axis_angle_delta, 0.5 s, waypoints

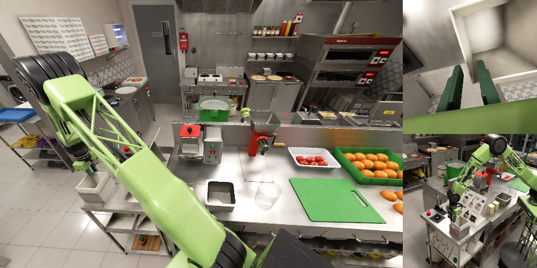R 871 150 133, 0 1 -100, -64 77 0, 26. Camera 0 131 871, 55 -58 -60, -73 -69 0

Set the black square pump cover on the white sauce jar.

position: 2.1 -3.2 4.9; rotation: 0.01 -0.17 0.99 1.0; gripper: 6.9
